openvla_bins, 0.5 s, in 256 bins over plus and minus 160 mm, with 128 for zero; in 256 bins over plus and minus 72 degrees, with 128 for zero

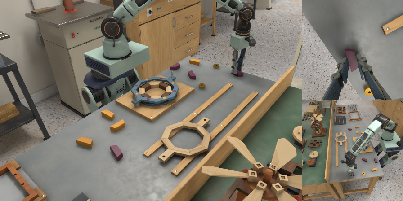R 436 -161 1304, 5 83 56, -84 34 -43, 24. Base. Camera 662, -5 -82 -56

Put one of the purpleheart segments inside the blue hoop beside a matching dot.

128 128 128 128 128 128 21 128 128 128
